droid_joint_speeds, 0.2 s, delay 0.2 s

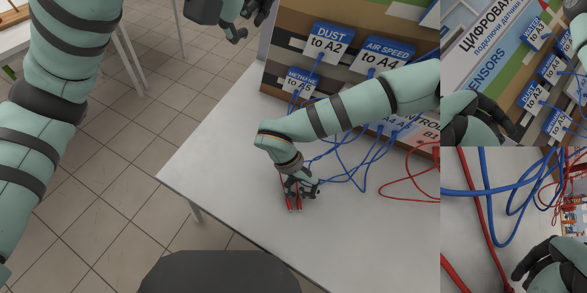R joints 101 46 -114 114 -108 110 -50, 323 -207 6, -50 5 -86, -10 -100 0, 8, tips 15 25 90, 15 54 91, 6 37 62. L joints 87 27 -25 114 -163 117 173, 469 -45 354, 23 -21 -95, -60 74 -31, 6, tips 15 -25 90, 15 -53 92, 6 -36 62. Torso joints 181. Base. Head 0 46. Camera 178 0 503, 52 0 -85, 0 -100 0

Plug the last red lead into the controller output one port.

[0.00, -0.01, 0.00, -0.03, 0.02, 0.01, -0.02, 0.97, 0.000, 0.022, 0.003, 0.003, -0.019, 0.003, 0.000, 0.000, 0.000, 0.00, 0.00, 0.00, -0.01, 0.00, 0.00, 0.00, 0.91, 0.000, 0.000, 0.000, 0.000, 0.000, 0.000, 0.000, 0.000, 0.000, 0.000, 0.000, 0.000, 0.00, 0.00, 0.00]
